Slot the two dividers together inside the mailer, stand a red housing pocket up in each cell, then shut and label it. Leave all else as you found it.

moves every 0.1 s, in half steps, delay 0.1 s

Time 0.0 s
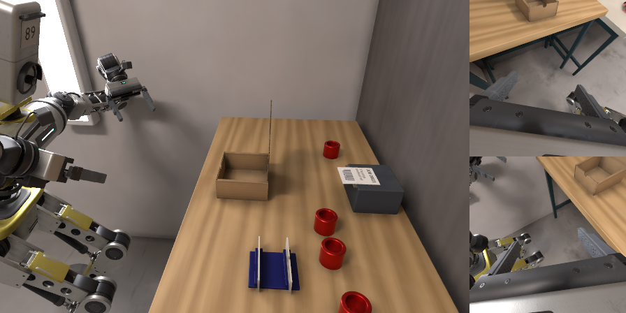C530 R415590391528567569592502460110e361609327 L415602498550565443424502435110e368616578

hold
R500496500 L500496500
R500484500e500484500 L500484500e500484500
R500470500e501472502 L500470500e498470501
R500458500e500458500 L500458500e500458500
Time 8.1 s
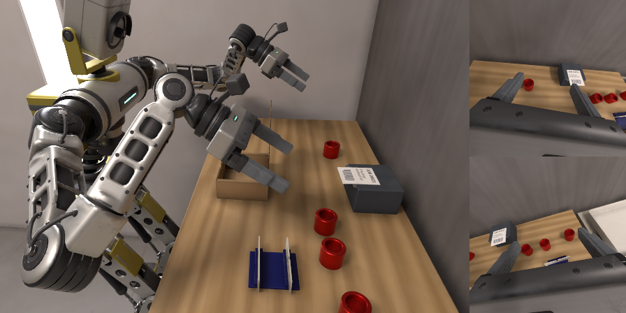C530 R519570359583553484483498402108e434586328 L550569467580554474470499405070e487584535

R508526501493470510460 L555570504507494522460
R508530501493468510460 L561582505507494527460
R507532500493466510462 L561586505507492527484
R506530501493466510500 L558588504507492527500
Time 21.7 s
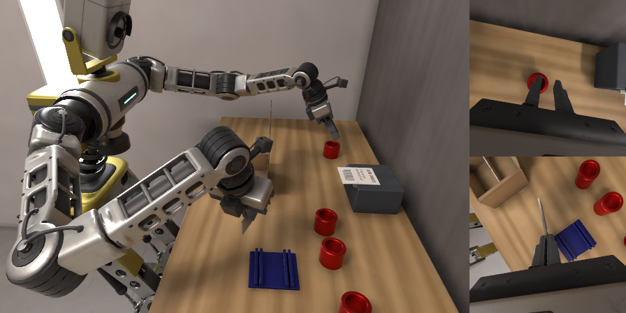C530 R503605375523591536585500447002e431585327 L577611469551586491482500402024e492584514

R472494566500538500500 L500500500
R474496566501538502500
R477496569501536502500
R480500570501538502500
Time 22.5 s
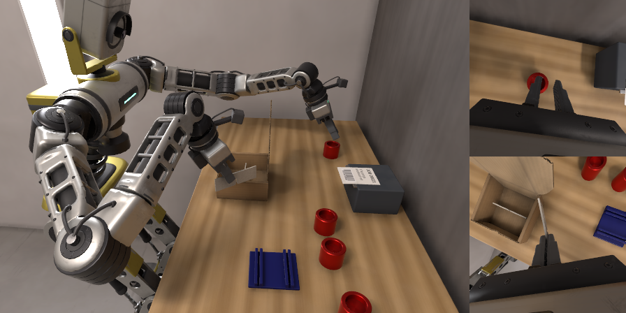C530 R494604406538591518543500410002e450587338 L577611469551586491482500402024e492584514

R502506576500538500500e578462562
R509508576500538500500e575456571
R515510574501538502500e566452573
R521510572503538500500e558452574
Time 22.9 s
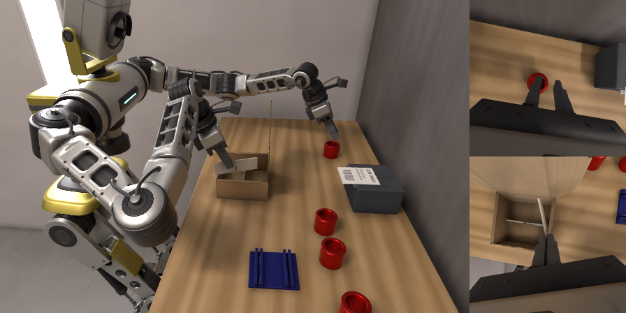C530 R495606422542591506515499401002e466578353 L577611469551586491482500402024e492584514

R522512566502536499500e548448574
R519512553500530500500e535458564
R516508535500522500500e523468545
R509506518e509482518
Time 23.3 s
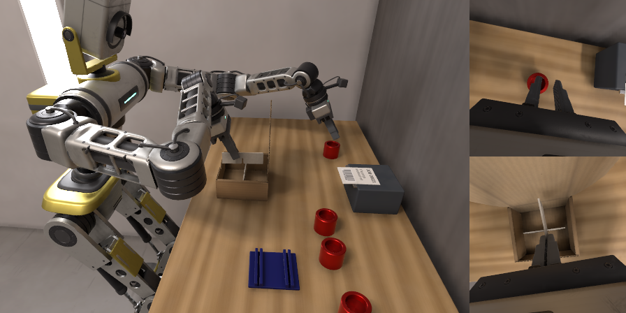C530 R499608435542591495491499400002e475569367 L577611469551586491482500402024e492584514

hold
hold
R499500498500502500500
R500500500
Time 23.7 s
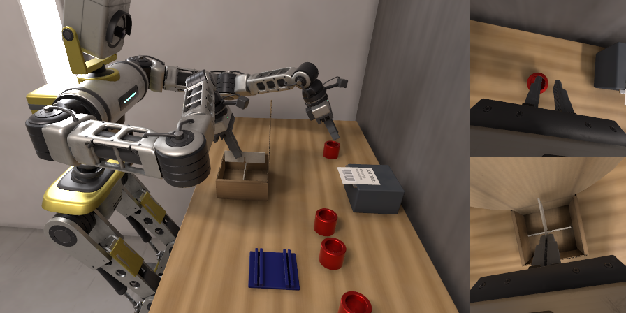C530 R500609436542591495488500401002e475568367 L577611469551586491482500402024e492584514

R500500500500500500500
R500502500 L500502500
R500512500 L500514500
R500524500 L498530501
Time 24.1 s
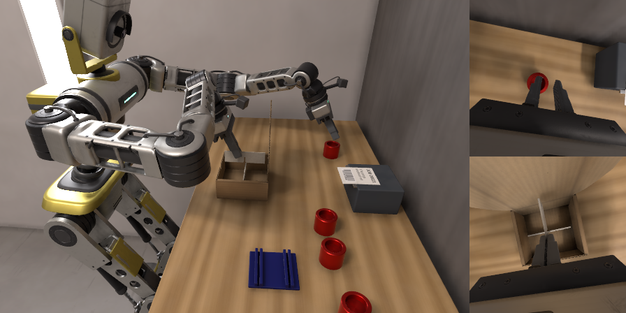C530 R500609436542591495488500401002e475569368 L577611469551586491482500402024e492585514

R500536500500502500500 L500542500
R500540500 L500546500
R500534500 L502540499
R500524500 L503528500
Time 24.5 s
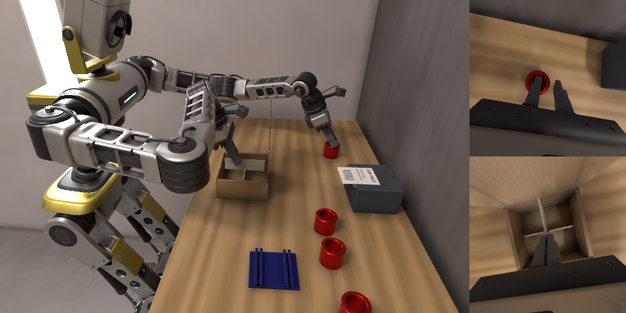C530 R500617436542591494487500401002e475573367 L577620469551586491482500402024e491589514

R500522500 L502514499
R500522500
R500524500
R500526500
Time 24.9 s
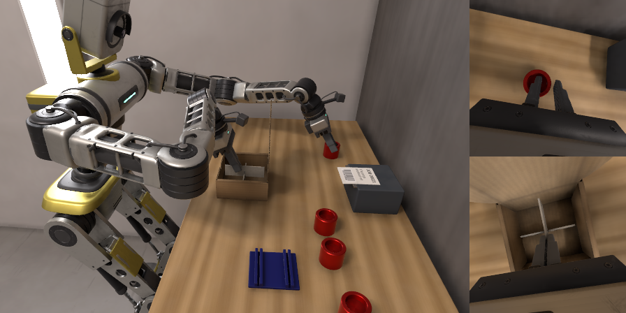C530 R500621436542591494487500401002e474576367 L577622469551585491482500402024e491589514

R500524500
R502520499
R500514500
hold
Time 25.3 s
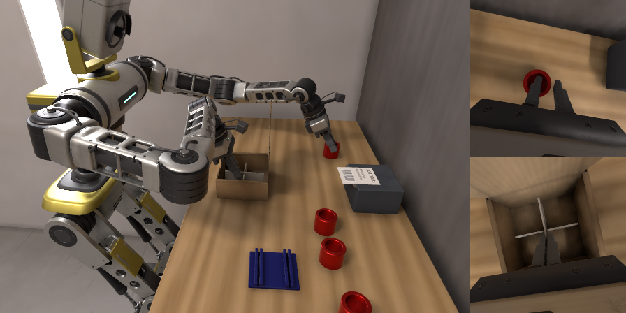C530 R500626436542590494487500401002e474578367 L577622469551585491482500402024e491589514

hold
L500506500500500503476
hold
hold
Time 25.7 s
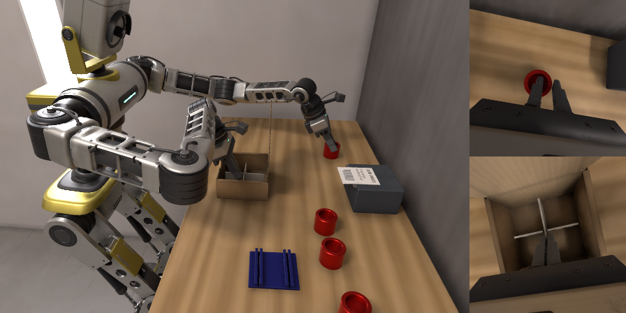C530 R500626436542590494487500401002e474578367 L577622469551586491482500402011e491589514

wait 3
L501502502500500500504
L501498502
L501492502
L500484500
L500480500
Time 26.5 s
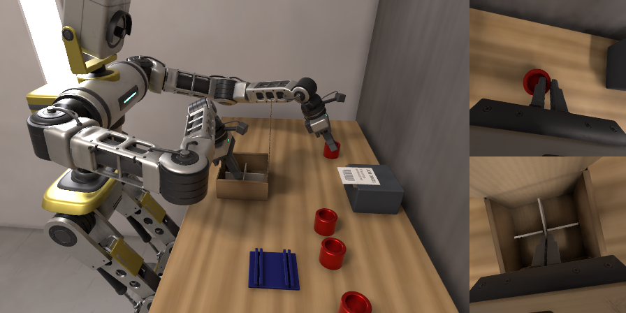C530 R500626436542590494487500401002e474578367 L577622469551586491482500402011e491588514

L500482500
L500488500
hold
hold
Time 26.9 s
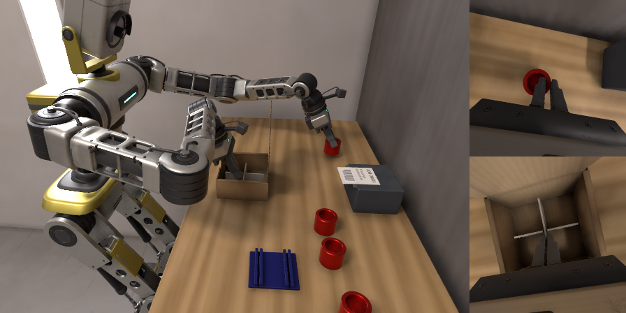C530 R500626436542590494487500401002e474578367 L577619469551586491482500402011e491587514

hold
R500504500501500502514 L489492506
R500500500 L472482513
R500484500 L449470523e489516548
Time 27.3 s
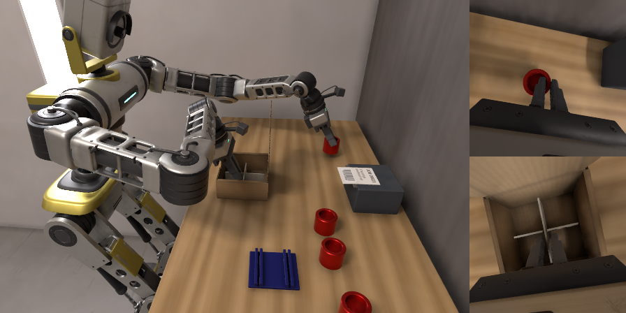C530 R500627436542591495487500401016e474578367 L575617470551585491482500402011e491588517

R500464497500500500508 L427460529500498500500
R500444490 L414456532
R504428475 L407460529501498502500
R509438441 L403464520501496502500
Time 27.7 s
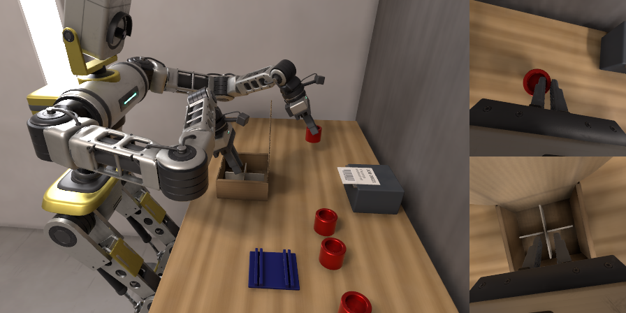C530 R500615433542591495487500401024e474573365 L557608477552585491483500401011e486591531

R514458412e459474421 L401468511
R521470397500502500500 L400470500
R527478395499504498500 L397474489e492482526
R535482397499506498500 L399480475e499464523
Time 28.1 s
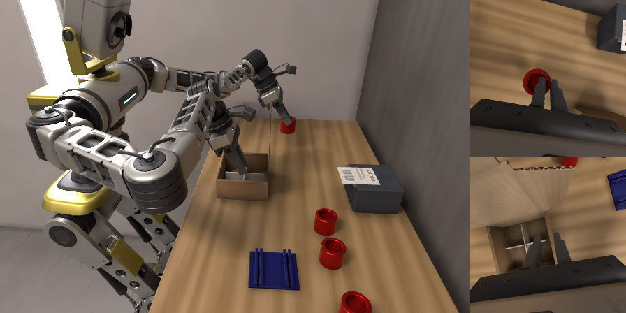C530 R504608413542591494485500401024e463569347 L535602477552585492485500401011e483590539

R538486397 L404484462e508450511
R544492398500504500500 L414490442e522444483
R549496401500506500500 L424498427e530442460
R556498404499506498500 L441506414e535440439
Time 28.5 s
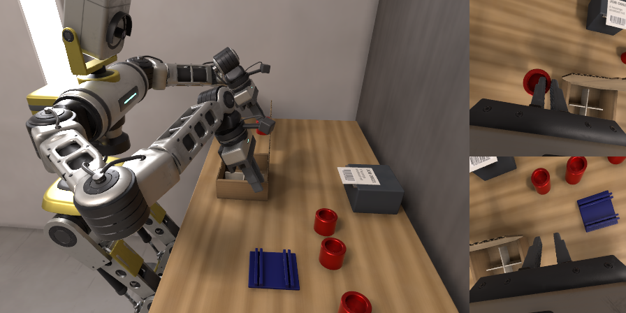C530 R514606391541591493482500402024e451569336 L517600465551585492485500401011e487579537

R560502406498504497500 L460510405e535440429
R561508407498504497500 L481516404e529444419
R563508411499506496500 L499518408500498500500e522466419
R566510414499506496500 L509516431500496500500e514488435
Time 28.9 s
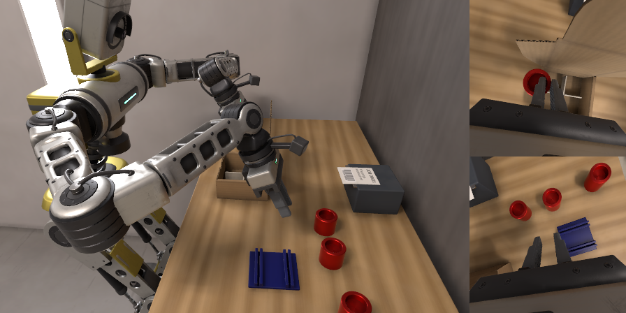C530 R527606371543590490478500402024e447569333 L512603445551586493485501401011e493568520

R567514413498506497500 L511512457
R568512414498510494500 L507504480
R566512414498512494500
R560512410497516492500
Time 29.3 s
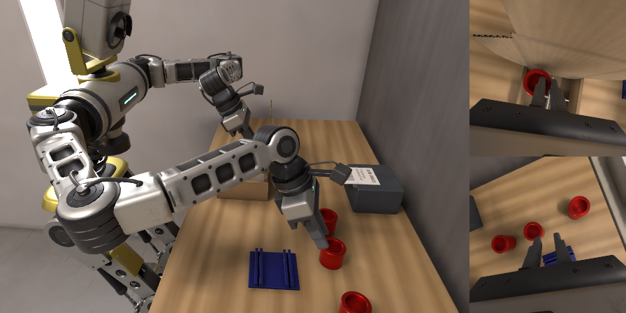C530 R542609351545589487472500404024e450571335 L513605439551586494487500401011e494568514

R553512413498518491500
R537508433498514491500
R522504456498510494500
R510500480498506497500
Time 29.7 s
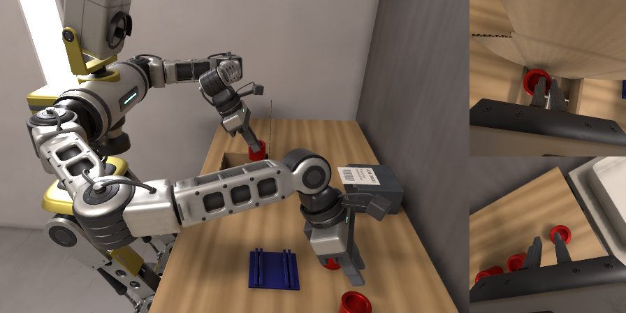C530 R550611336547586481462500407024e453572337 L513605439551586493487500401011e494568514

hold
hold
R500500500
hold
R500508500 L498504501
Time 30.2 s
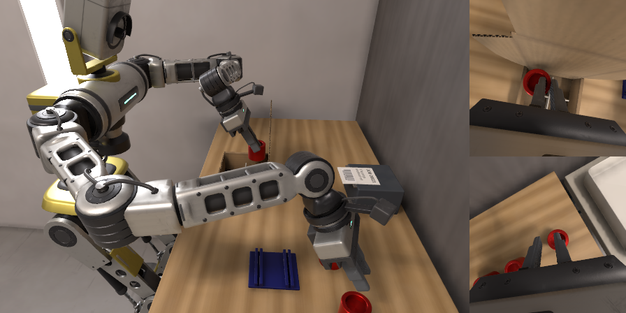C530 R550611335547586480461500408024e453572338 L513605439551586493487500401011e494568514

R498522501 L496514501
R498536501 L496530501
R500546500 L498546501
R500544500 L500552500
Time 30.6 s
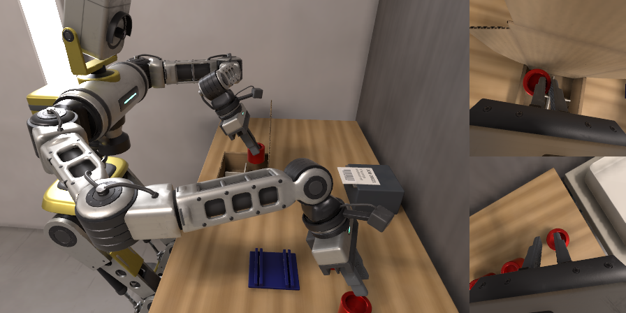C530 R550617335547586480461500408024e453575337 L513610440551586494487501401011e494572514

R503534500 L500552500
R503520500 L499542498
L500528500
L500516500
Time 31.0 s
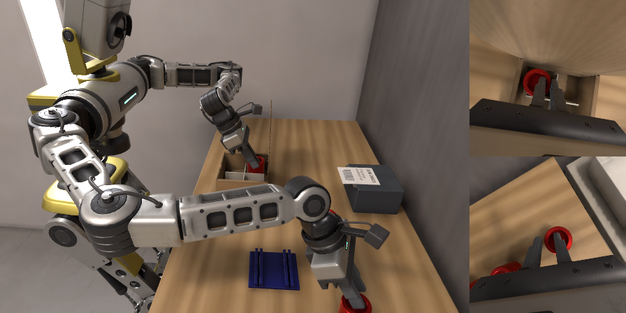C530 R551623335548586480461500408024e453577338 L513620440551586493487501401011e493577515

hold
hold
R500506500501500502495 L500500500500500500510
L500500500500500500504
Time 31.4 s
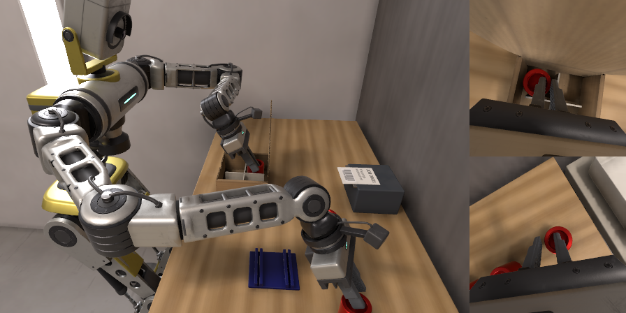C530 R551623335548585480461500408024e453577338 L513621440551586493487500401011e493577515

R498506501500500500495
hold
R498506501501500502495
hold
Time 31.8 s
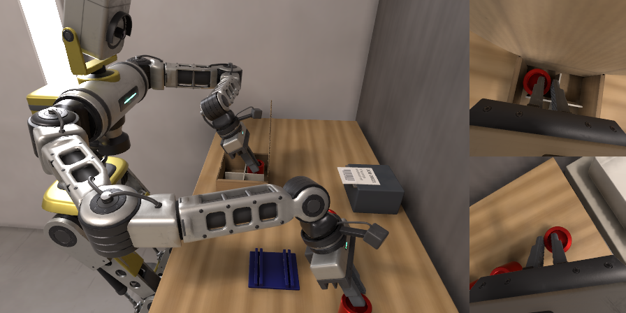C530 R551622336548585480461500408012e453577338 L513621440551586493487500401015e493577515

R499506498501500502497
hold
R499506498500500500497
R499506498500500500497
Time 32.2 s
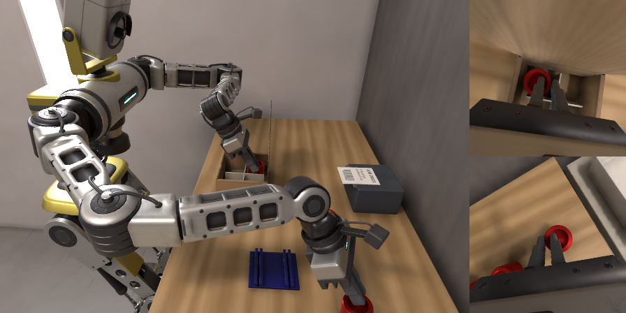C530 R551623336548585480461500408011e453577338 L513621440551586493487500401015e493577515

R499506498500500503497
R499506498500500503497
R499506498500500500497
R499506498500500500497
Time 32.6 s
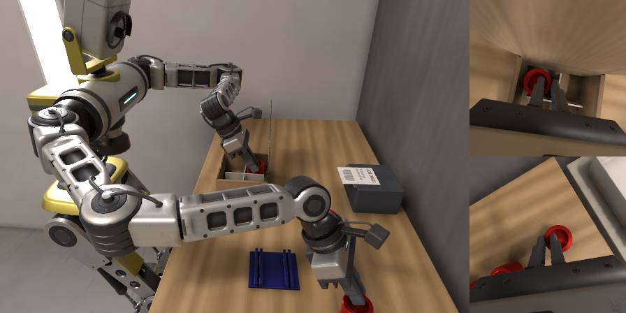C530 R551623336548586480461500408011e453577338 L513621440551586493487500401015e493577515

R499502498500500500497 L500498500
R499490498498500501497 L500484500
R496472505 L501468504
R482452533500500500500 L504448522499510498500
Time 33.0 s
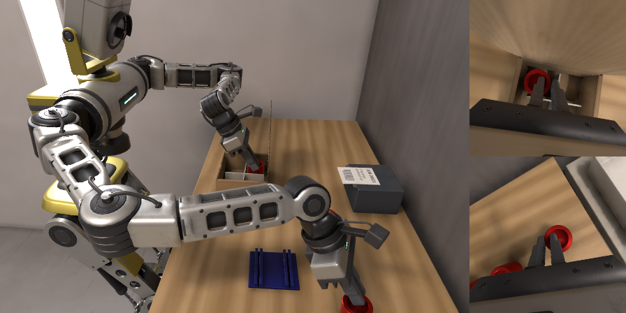C530 R550620336547586480461500408011e453576338 L513618440551586493486500401015e493576515

R464444562502502499497 L507436547498520497500
R451450579e480478483 L510436567498526497500
R446458585e486480488 L512444580498528497500
R443466587498502501497e492482493 L520450587499526496500
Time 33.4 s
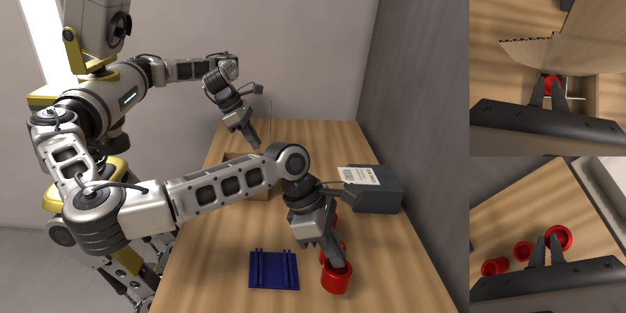C530 R541610351548586480460500408011e449572334 L515605453551584483469499405015e489570534

R441470589 L526456588499524496500
R441474589 L540464585499522498500
R441476589 L555472581499520498500
R441480591501498502497 L564480577500516497500
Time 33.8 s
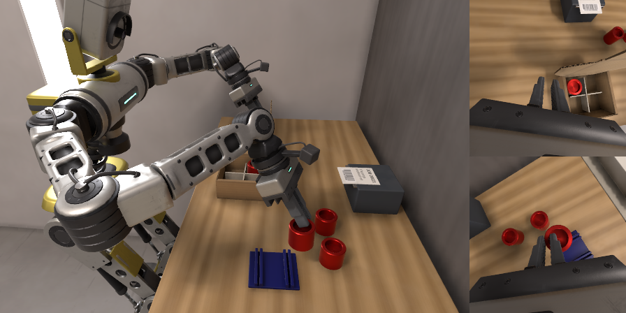C530 R528605370547586479459500409011e449569334 L523597472549583473454499411015e477569553

R441482591501496502500 L569484576500512497500
R441484591500494500500 L568490574499508498500
R443488595500492500500 L559496573499506498500e476498525
R446492598500488500500 L545498557
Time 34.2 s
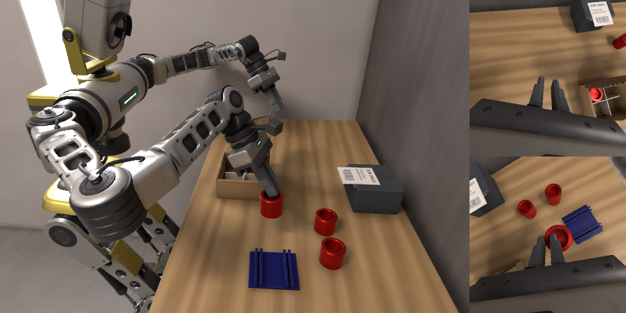C530 R516601390548586481463500407011e454568339 L537594488548582470447499415015e470569560

R452496600500486500500 L527500537
R465500603501484502500 L513502518
R480504607501482502500
R500510607500480500500e551492569
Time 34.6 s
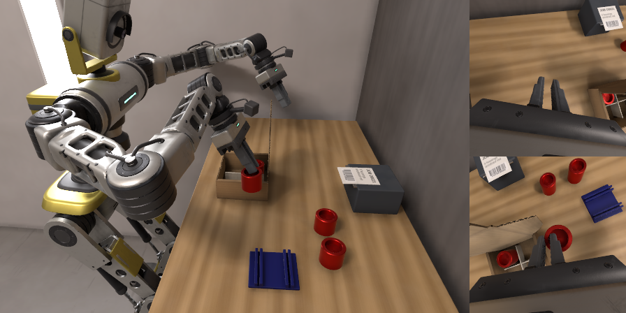C530 R508601412550586487475500403011e465567350 L541594493548582469447500415015e469569561

R516514598500480500500e545498571
R521514572500484500500e530502550
R516512545500488500500e517508530
R510506520e507502512
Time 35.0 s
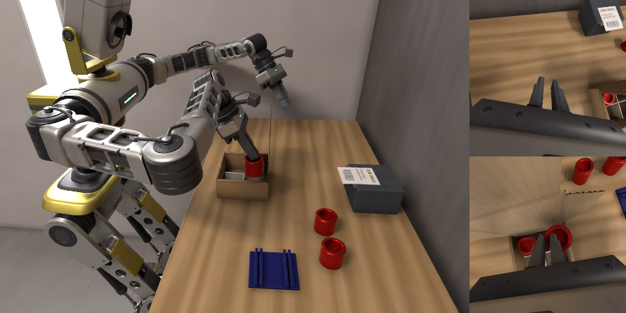C530 R511605429551586493486500401011e472568362 L541594493549582470447500415015e469569561

Re501498502
R500500500500498500500
hold
hold
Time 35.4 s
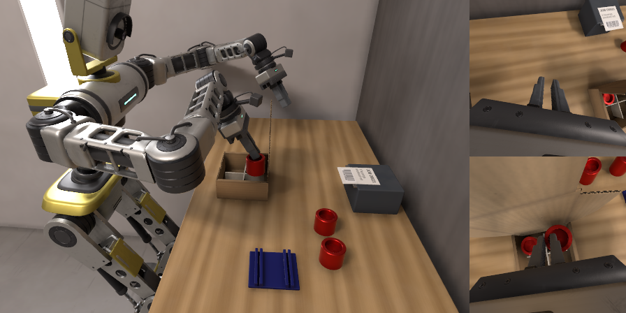C530 R512605430551586494488500401011e472567362 L541594493549582470447500415015e469570561

R499510498
R497522500
R497540500
R500552500
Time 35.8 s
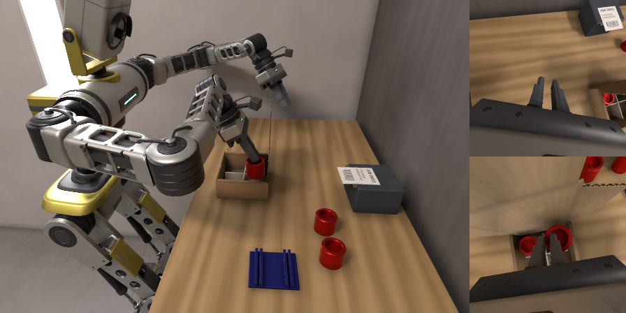C530 R511610429551586494488500401010e472570362 L541594493549582470447500415015e469570561

R500556500
R500548500
R498536501
R500522500
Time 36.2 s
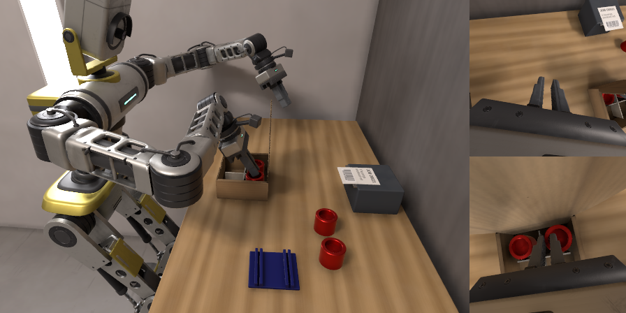C530 R512620429551586494488500401010e472576362 L541594493549582470447500415015e469570561

R500510500
R500504500500500500504
hold
hold
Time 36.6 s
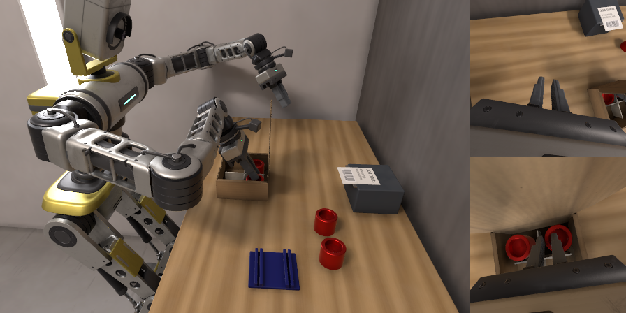C530 R512622430551586494488500401014e472576362 L541594493549582470447500415015e469570561

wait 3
R499486498
R496466495500500500508
R491446474500500500500
R483438448500498503500
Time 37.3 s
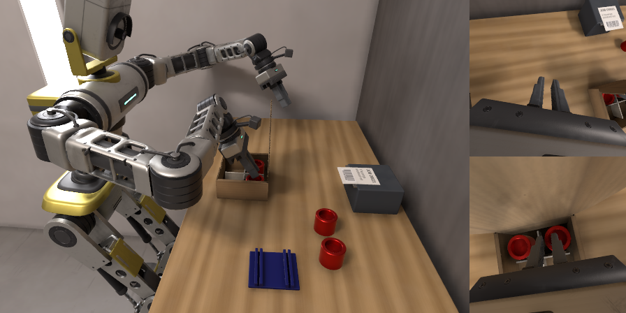C530 R511617429551586494488500401022e471573359 L541594493549582469447500415015e469570561

R483440420501498504500
R488450404499498506500
R502462399
R515468399501498504500
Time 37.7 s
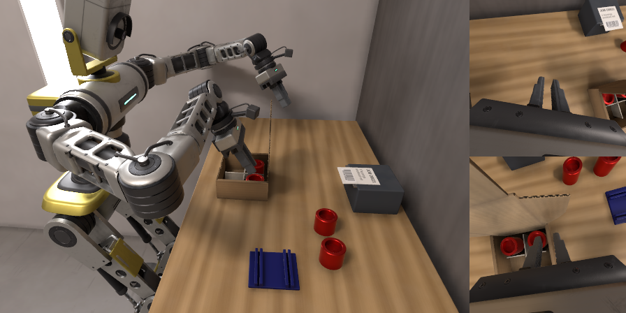C530 R508605411549587495489500401022e459569343 L541594493549582469447500415015e469570561

R536478404501498504500e442492446
R555488409501498504500e461492467 Le500494503
R575502427499498506500
R591514448498496504500
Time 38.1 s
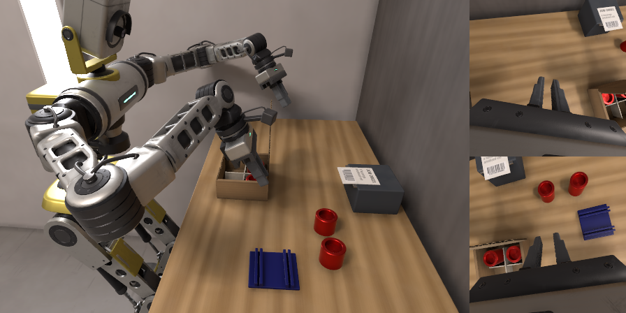C530 R517601390546589496491500400022e451568336 L541594493549582470447500415015e469569562

R600522473500494503500
R602526494
R599532516500496503500
R589534533500496503500
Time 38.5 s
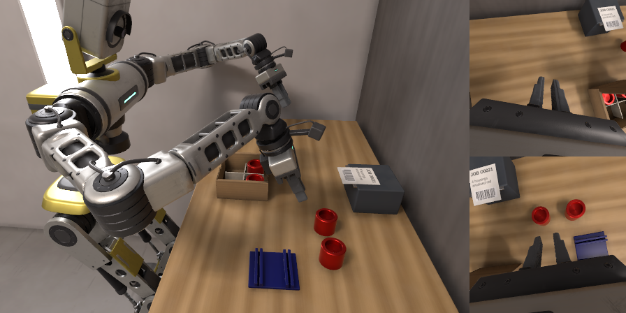C530 R539606385543590498494500400022e461570345 L541594493549582470447500415015e469569562

R565528537
R538520531499498498500
R517510520
hold
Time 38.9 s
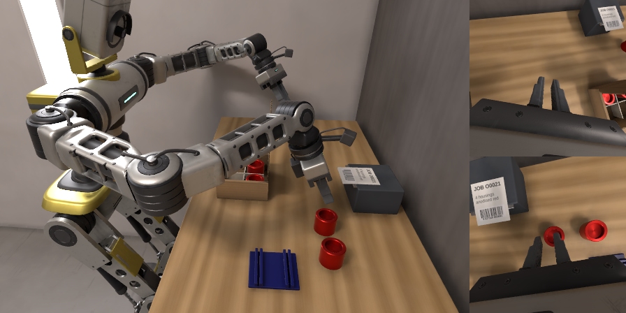C530 R551611392542591498497500400022e468571354 L541594493549582470447500415015e469569562

hold
hold
R498514501
R498530501
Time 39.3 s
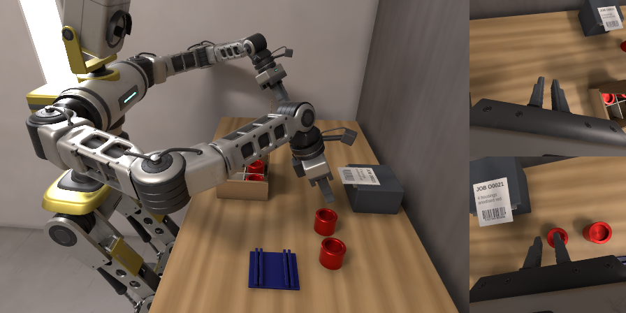C530 R551611392543590498496500400022e468572354 L541594493549582470447500415015e469569562

R500542500
R500546500
R500540500
R503528500
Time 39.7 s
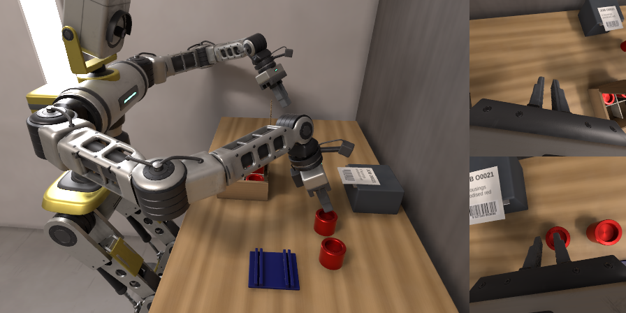C530 R551620392542591498496500400022e467576354 L541594493549582470447500415015e469569562

R503514500
hold
R500502500
R500502500500500500495
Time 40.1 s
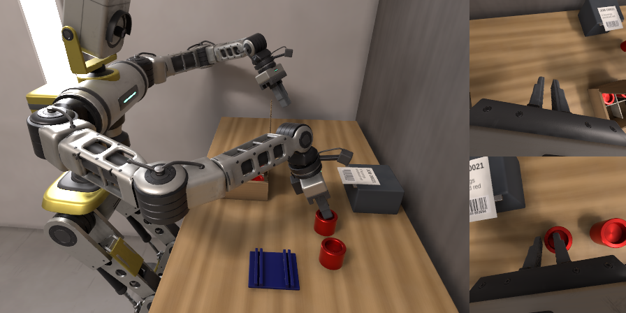C530 R551623392543590498496500400023e467577354 L541594493549582470447500415015e469569562

hold
R500502500501500502495
hold
R500502500500500500496
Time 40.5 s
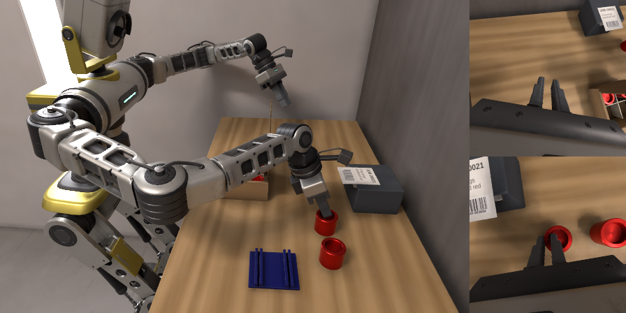C530 R551623392542591499496500400013e467577354 L541594493549582470447500415015e469569562

hold
R500504500500500500497
hold
hold
R499486498
